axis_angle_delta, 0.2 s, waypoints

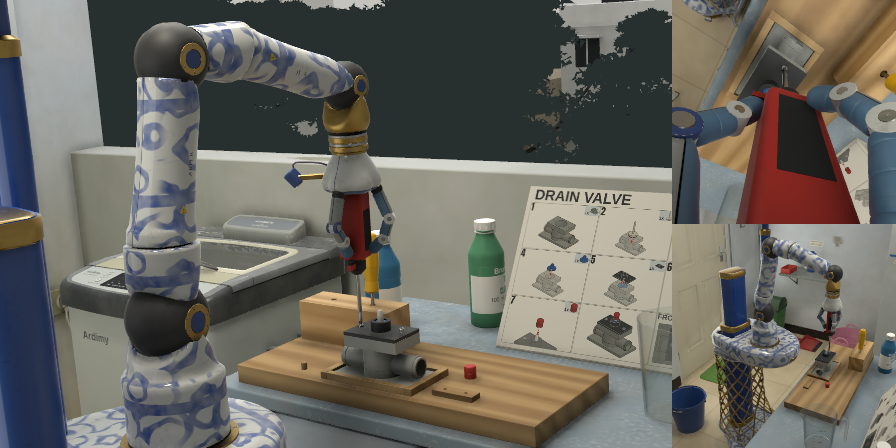R 430 43 1122, 1 0 -100, 96 27 1, 39, tips 0 -25 145, 30 11 146, -22 14 145. Base. Camera -616 -1197 1491, 62 76 -20, 76 -64 -7

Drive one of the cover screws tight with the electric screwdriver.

position: 0.0 0.0 0.4; rotation: -0.01 -0.02 1.00 15.6; gripper: 2.5; thumb: 0.1 1.5 -0.6; index: -3.4 0.0 -1.3; middle: 1.6 -1.7 -1.0
base: 0.0 0.0 0.0
